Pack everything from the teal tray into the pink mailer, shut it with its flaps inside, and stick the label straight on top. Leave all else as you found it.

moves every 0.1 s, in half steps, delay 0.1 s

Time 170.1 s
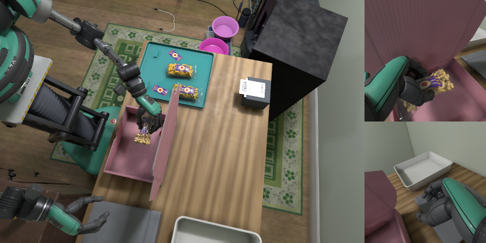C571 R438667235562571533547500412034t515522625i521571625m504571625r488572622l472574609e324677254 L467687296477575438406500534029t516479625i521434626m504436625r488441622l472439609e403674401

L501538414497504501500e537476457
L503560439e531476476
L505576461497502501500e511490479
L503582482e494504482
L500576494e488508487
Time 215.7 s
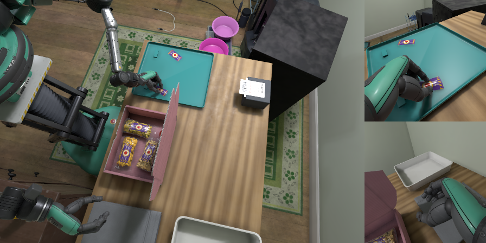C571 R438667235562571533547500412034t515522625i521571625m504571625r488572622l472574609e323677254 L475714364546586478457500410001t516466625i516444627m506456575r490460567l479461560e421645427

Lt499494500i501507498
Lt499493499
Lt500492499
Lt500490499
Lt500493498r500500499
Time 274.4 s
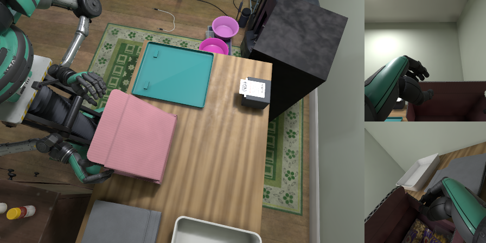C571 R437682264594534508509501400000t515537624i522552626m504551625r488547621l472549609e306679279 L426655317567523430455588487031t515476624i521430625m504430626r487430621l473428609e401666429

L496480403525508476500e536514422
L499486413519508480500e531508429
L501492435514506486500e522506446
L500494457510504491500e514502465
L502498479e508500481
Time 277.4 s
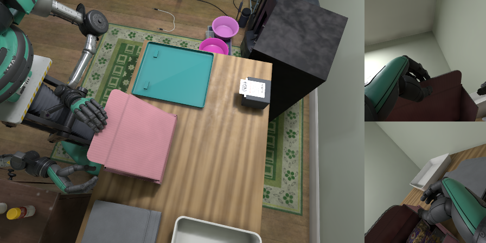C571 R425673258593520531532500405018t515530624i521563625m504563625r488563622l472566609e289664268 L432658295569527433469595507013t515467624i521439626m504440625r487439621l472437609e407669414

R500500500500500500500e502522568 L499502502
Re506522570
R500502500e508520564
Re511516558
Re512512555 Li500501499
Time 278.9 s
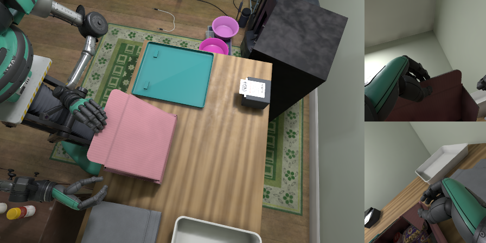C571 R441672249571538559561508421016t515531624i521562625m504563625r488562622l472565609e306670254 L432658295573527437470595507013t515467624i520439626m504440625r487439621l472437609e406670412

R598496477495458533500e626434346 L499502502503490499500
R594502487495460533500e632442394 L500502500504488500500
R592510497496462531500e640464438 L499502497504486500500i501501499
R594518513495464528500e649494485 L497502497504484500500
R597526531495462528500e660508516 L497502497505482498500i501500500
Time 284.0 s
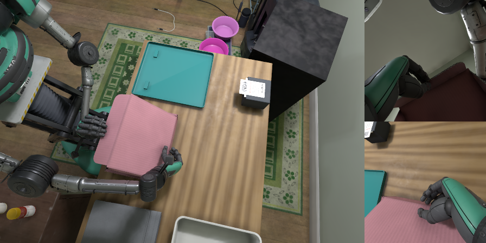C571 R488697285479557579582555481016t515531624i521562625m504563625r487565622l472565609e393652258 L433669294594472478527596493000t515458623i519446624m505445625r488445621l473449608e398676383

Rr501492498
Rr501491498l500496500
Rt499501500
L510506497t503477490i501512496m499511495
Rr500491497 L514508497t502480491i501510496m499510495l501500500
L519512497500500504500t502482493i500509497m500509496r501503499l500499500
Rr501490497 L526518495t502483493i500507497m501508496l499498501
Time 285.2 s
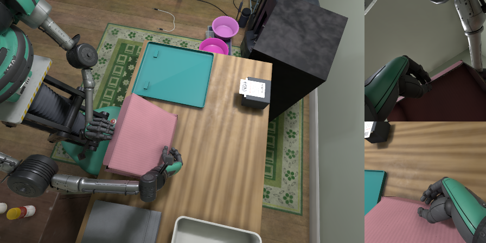C571 R488697285480557579582555481015t516533624i521562625m504563625r488564622l472565609e393651258 L439674293594473478526596493004t515463625i521446625m504442626r488445622l473447609e397676379

R494506504500502504500 L526518495503500508500t502480492i500508497m500510497
R492506503500502506500t497493500i500505500m500505500r500495496l499502500 L519518497503500510500t502483493i500506498m500508498r500500499l499498500
R490504504499502508500t497485499i500511500m500511500r500497496l501506500 L512516498503500514500t501495497i500497500m500501499r500495500l499492501
R490504503t497477499i500516500m500515500r500506498l502515500 L504514500503500514500t500517501i500485501m500492498r500488500l499485501
R490502503500500506500t497470499i500517500m500517500r500515500l499520500 L499514502503498514500t500523502i500485500m500486499r500484501l500485500
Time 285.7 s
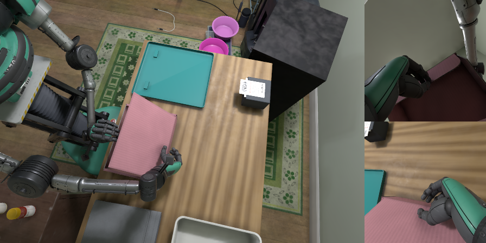C571 R487697285479557580579558480039t517522623i521575626m504576625r488566619l473575609e393652257 L442677292595479478520598495013t515465623i521437625m503436625r488438621l472436610e397676379

R490504503500500506500t496465498i500517500m500517500r500525501l500517500 L497514503503498514500i500487500m501488499r500487500l501492500
R492502503t495463496i500517500m500517500r500519502l500514498 L495514502504500517500m501491500l501492499
R492502503t496465493i500517500m500517500r500520501l501512496 L495516502504500521500
R490502503t496473492l499511495 L493518501505498524500
R490502503499500497500t493484493r500510500 L490518503506498526500m500502500
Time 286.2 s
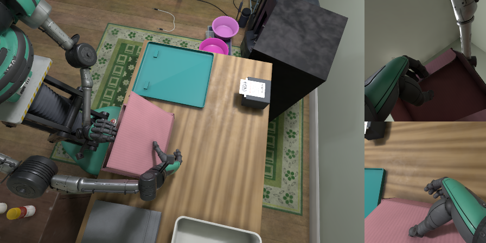C571 R486696286477556580578560480096t518478619i521600626m504599626r488596621l473597606e393652257 L440680293597493479507600498039t515478624i521426625m504423625r488427621l473426609e395678382

R491500501500500496500t493495497i500501500r500506500 L490520503506500526500i500502501m500503500
R493500501499500493500t494501500 L490520504506500528500m500505500
R493500501499500493500t495506503 L488522504507500531500i500503500m500506499
R490502503499500493500t495509504 L488522504508500533500m500505499
R490500503499500491500t496511504 L486522503508500533500i499504499m500502500
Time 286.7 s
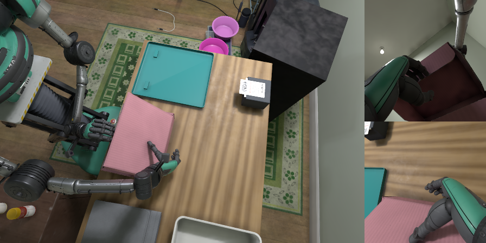C571 R484695286480558579580556479096t513480620i521601626m504601625r488602621l472601604e388655254 L436686294596520479480598503036t515478624i521427626m504428625r488427621l473425609e391681388

R490502503498500488500t497511504 L488522504507500531500
R490504503496500488500t498512504 L490522503508500529500
R490506504497500486500t497513504 L490520503506500526500i500499500m500498501
R489508506496500483500t497514504 L490518503505500526500
R487510505494500482500t496513503 L493520501505500524500
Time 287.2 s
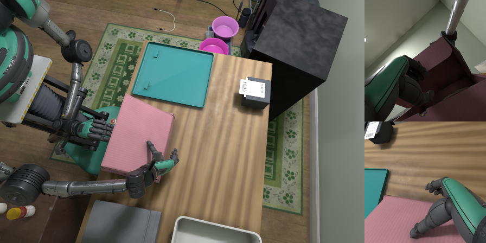C571 R482694286486562578586546478096t516488623i521601626m504601625r488602621l472601604e383659251 L432692295588543480458590508034t515478624i521429625m504430625r488427621l473425609e386683391

R486510507494500482500t496513503e463518480 L495520502506500522500m500496501
R484512507495500481500t495512502 L496522500504500517500
R484514508495500476500t495511502 L496524500503500514500m500495501
R484516508493500475500t494510501 L496522500503500510500t500503501m499494502
R483520510493500475500t493508501 L497520501503500508500t501508502m499493502
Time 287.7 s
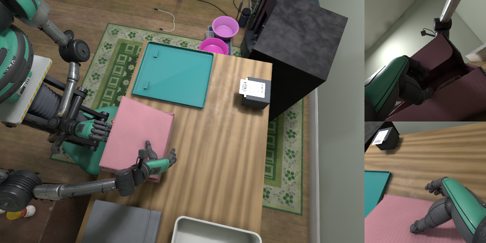C571 R479694287496565575592532477090t519495625i521601626m504601625r488602621l472601604e374663247 L430696295583553482448585511024t514469622i521429625m504431625r488427621l473425609e384684392

R483522510493500475500t491506500 L495518502502500505500t501513502
R483526510493500475500t490504500 L490514504t501517503m500492502
R485528511494500478500t489502500 L482510506t501522503
R485530511493500480500t486499499 L476506505t501525504m500491502e496500505
R489528506494502482500t483499499 L474504505501500503500t500528503m500490501e497500503
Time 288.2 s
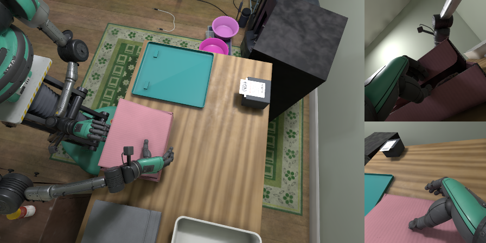C571 R477695288507568573596515476091t524495625i521601626m504601625r488602621l472601604e366667246 L427697296582554482447584511020t516465622i521429625m504431625r488427621l473425609e382684393

R490530504493500486500t481501499 L478504502t500531503m500489501
R492528503494500489500t479504499 L484504502t500533503
Rt477507500 L489506500t500534502m500487502
Rt475510500 Lt500536501m500486502
Rt473511500 Lt500537501m500485503
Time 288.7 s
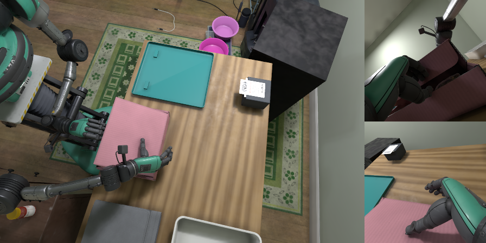C571 R476695288511568573596511476096t525487623i521601626m504601625r488602621l472601604e363668246 L424696297582554483447584510024t516469622i521429625m504432624r488427621l473425609e382684393

Rt472512500 Lt500539501m500484503
Rt470514500 Lt500540500
Rt470515500 Lt500541500m500484502
Rt468516499 Lt501541499m499484502
Rt468517499 Lt500527501i500501500m500491501
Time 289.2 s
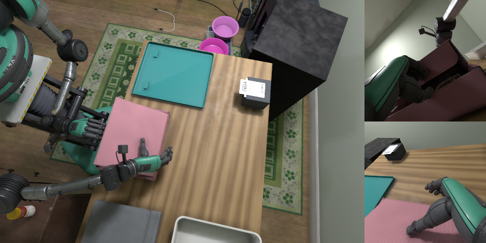C571 R476695288511568573596511475096t524488623i521601626m504601625r488602621l472601604e363668246 L424696297582554483447584510026t515470623i521429625m504430625r488427621l473425609e382684393

Lt500508501i500504500m500499500
Rt468518499 Lt500498499i500507499m500502499
L497506497t500497499i500507499
Rt470519499 L499498497t500502500i500502499m500496501
R497522497 L499488497t500506502i500498500m500494502
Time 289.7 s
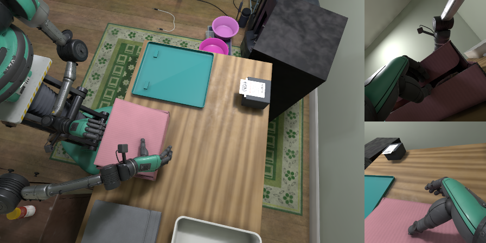C571 R476695289511568573596511475096t520489624i521601626m504601625r488602621l472601604e363668246 L424697297582555483446584511013t516464621i521435624m504437623r488431621l473425609e381684393

Rt472519499 L499482497t499508502i500496501m500493502
R498520495t472519499 L496478498501502503500t499509502i500496501
R497518497 L492478499502502505500t499508501m500492502
R498516499 L496482500503500508500t499506501m499494502r499500501l500503500
R500510500t484507497 L499488502503500508500t500506501i501494501m499495501r499499501l500500501
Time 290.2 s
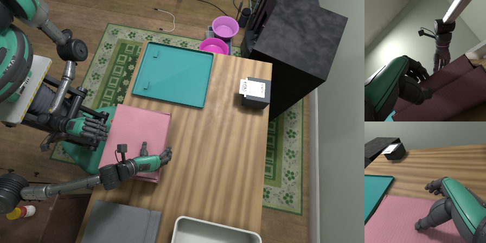C571 R475695289511569572596510475083t503503625i521601626m504601625r488602621l472601604e363668246 L423692297580558483444582512029t515474624i521431625m504430625r487429622l472427609e381684394

R502506496t489503497 L497494501501500507500r500499500l500499500
Rt493501498 Li500498500l500499500
Rt496499499
R500502500500500500500t498497499 Lt500501500
R500502500t500495499
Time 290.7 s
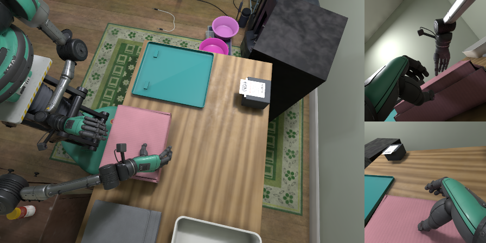C571 R475695288511569571596510475085t501501624i521601626m504601625r488602621l472601604e362668245 L422692297579560484442580512035t515478624i521428625m504428625r488427621l472426609e381684394

Rt503493499
Rt510493501
Rt512495501
Rt509497501
hold
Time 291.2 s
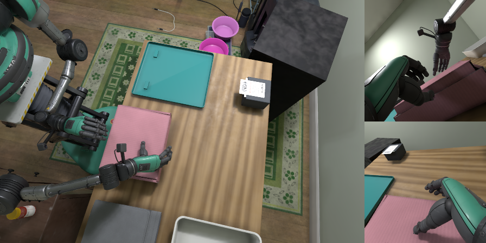C571 R475695288512569571597509475093t514493624i521601626m504601625r488602621l472601604e362668245 L422692297579560483442580512036t515478624i521428625m504428625r488427621l472426609e381684394

hold
R503494499502500501500t501500500 L501496503
R503484499504500502500 L500492504499498497500
R503486499504500502500 L501494503
hold
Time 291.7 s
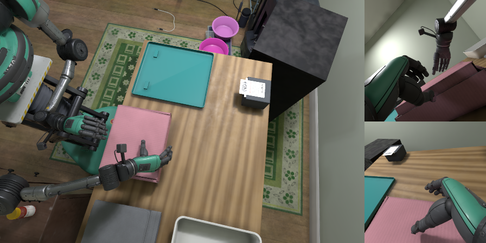C571 R476693288511568573596511476093t515493624i521601626m504601625r488602621l472601604e363668245 L423690298579559484443581511036t515478624i521428625m504428625r488427621l472426609e381684394

L500502500
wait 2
R500496500t500505500i500495500m500495500r500494500l501481505 L503504499500500504500
R502490501t500511500i500489500m500489500r500488500l501475505 L504504495503498510500
R503478499t500511500i500490500m500488500r500487500l501478503 L508506490504498517500
R503472499t500510500i500491500m500488500r500488500l500486501 L510510487504498523500
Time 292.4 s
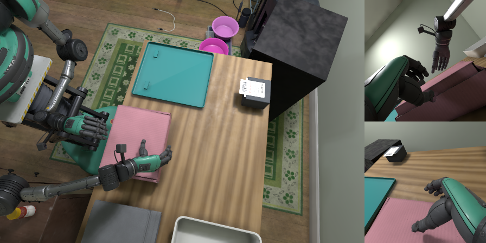C571 R476691288511568573596510476077t515501625i521592626m504593626r488593621l473580609e364667245 L423691297577562485439578512036t515478624i521428625m504428625r488427621l472426609e380685393

R501464498t500511500i500490500m500488500r500488500l500494500 L512516487505498526500
R500464500t500511500i500490500m500488500r500488500l500496500 L512522487506498526500
R497470501t500510500i500491500m500488500r500488500l500498500 L509526493504500523500
R497480501t500510500i500489500m500488500r500488500 L508530497502500516500
R497490501t500510500i500488500m500494500r500495500 L504528500501500509500
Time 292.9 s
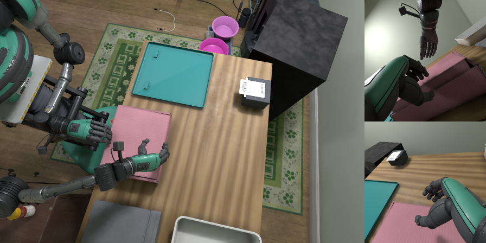C571 R476682288511568573596510476041t515518625i521576626m504572626r488572621l473570609e365665243 L425697295562578489423563514036t515478624i521428625m504427625r488427621l472426609e378685389

Rt500509500i500493500m500495500r500496500 L502526501
Rt500505500i500495500 L500524500m501501500
Rt500502499i500496499 L500518500
Rt500501500i500498500
R500502500t500501500 L500506500m500502500
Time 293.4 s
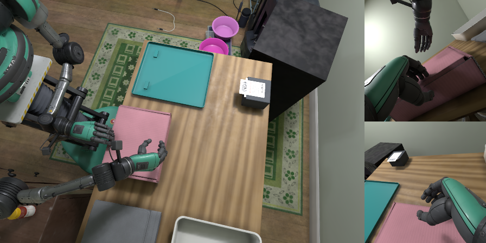C571 R476681288511568573596510476026t515526624i521566625m504567626r488568621l473570609e365665243 L425701295560579489422562514036t515478624i521428625m504427625r488427621l472426609e377685390

Ri500501500
hold
Lm500502500
hold
Lm500503500
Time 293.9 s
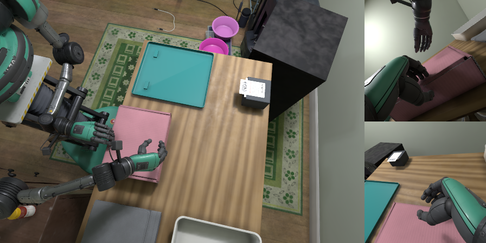C571 R476681288511568573596510476025t515527625i521567625m504567626r488568621l473570609e365665243 L425701295560579489422562514036t515478624i521428625m504427625r488427621l472426609e377685390

hold
hold
L502506501
L502510501
L500512500
L500512500
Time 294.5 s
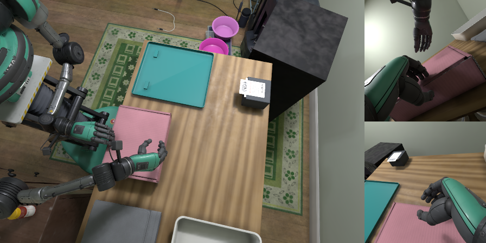C571 R476681288511568573596510476025t515527625i521567625m504567626r488568621l473570609e365665243 L426702295560579489422562514035t515478624i521428625m504428625r488427621l472426609e377685390

L500510500
L500510500
L500512500
L500512500
L500512500
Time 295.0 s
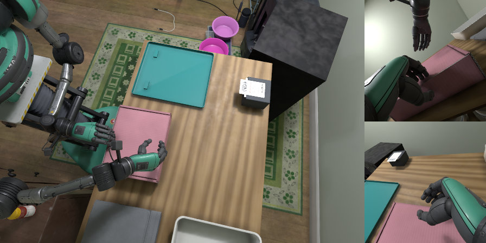C571 R476681288511568573596510476025t515527625i521567625m504567626r488568621l473570609e365665243 L426703295561579489422562514035t515478624i521428625m504428625r488427621l472426609e377685390

L500512500
L500514500
L502516501
L503502499
hold
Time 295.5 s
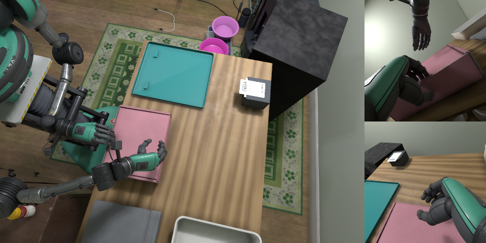C571 R476681288511568573596510476025t515527625i521567625m504567626r488568621l473570609e365665243 L425704295561578489423562514037t515478624i521428625m504426625r488427621l472426609e377685390

hold
L500504500m501503500
L500504500500500500500
hold
L500496500m500502499
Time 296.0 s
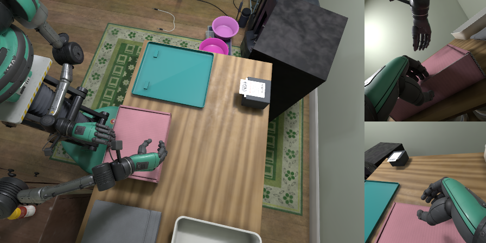C571 R476681288511568573596510476025t515527625i521567625m504567626r488568621l473570609e365665243 L426703295561578489423562514035t515478624i521428625m505428626r488427621l472426609e377685390

L500480500
L500474500m499500500
Lm500498500
L500496500
hold
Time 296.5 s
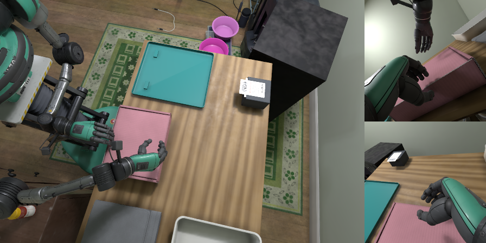C571 R476681288511568573596510476025t515527625i521567625m504567626r488568621l473570609e365665243 L425699295561579489423562514035t515478624i521428625m504429625r488427621l472426609e377685389

hold
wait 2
Re500508511
Re502524531
Re504536549
R500502500e506538559
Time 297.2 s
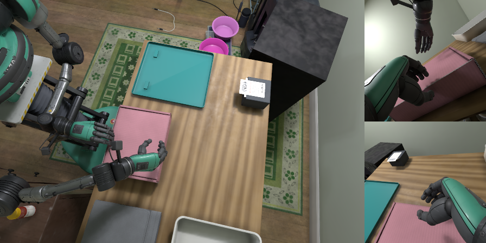C571 R476681288511568573596511476025t515527625i521567625m504567626r488568621l473569609e365669248 L426699294561579489423562514035t515478624i521428625m504428625r488427621l472426609e377685389

Re507534563
Re508528559
hold
hold
hold
